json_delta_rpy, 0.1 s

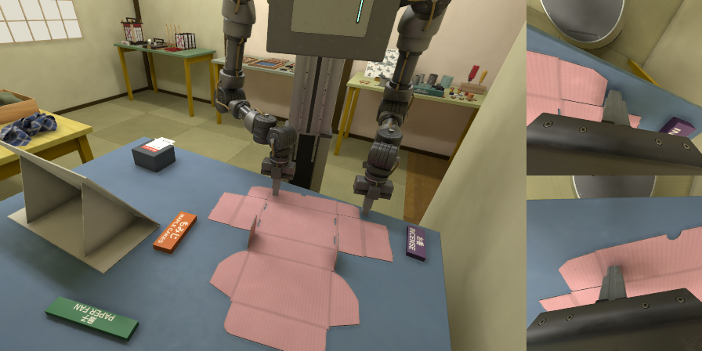R 258 -94 20, 6 -1 -100, 10 100 0, 0. L 289 216 17, 5 1 -100, 9 100 2, 0. Base. Camera 1018 -50 586, -83 -10 -55, -16 99 6

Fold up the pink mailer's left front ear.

{"right": {"position": {"x": -0.6, "y": -0.1, "z": -1.1}}}
